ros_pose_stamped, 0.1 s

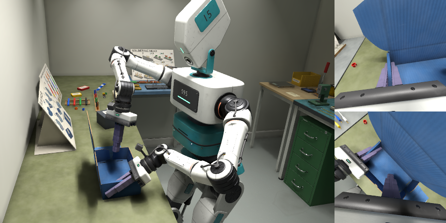R 451 -23 956, 18 9 -98, 47 -88 1, 0. L 526 108 850, 83 -14 -55, -18 -98 -1, 9. Base. Camera 819 1014 1564, -47 -80 -36, -87 48 6
right_pose: {position: {x: 0.4509, y: -0.0225, z: 0.9564}, orientation: {x: -0.966, y: -0.239, z: -0.100, w: 0.020}}
right_gripper: {position: 0.0000}
left_pose: {position: {x: 0.5265, y: 0.1084, z: 0.8498}, orientation: {x: 0.876, y: -0.082, z: 0.475, w: 0.037}}
left_gripper: {position: 0.0093}
base: {forward: 0.0000, left: 0.0000, turn_left: 0.000}

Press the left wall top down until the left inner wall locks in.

right_pose: {position: {x: 0.4402, y: -0.0495, z: 0.9556}, orientation: {x: -0.933, y: -0.353, z: -0.069, w: 0.009}}
right_gripper: {position: 0.0040}
left_pose: {position: {x: 0.5270, y: 0.1094, z: 0.8444}, orientation: {x: 0.873, y: -0.083, z: 0.479, w: 0.033}}
left_gripper: {position: 0.0078}
base: {forward: 0.0001, left: 0.0000, turn_left: 0.000}
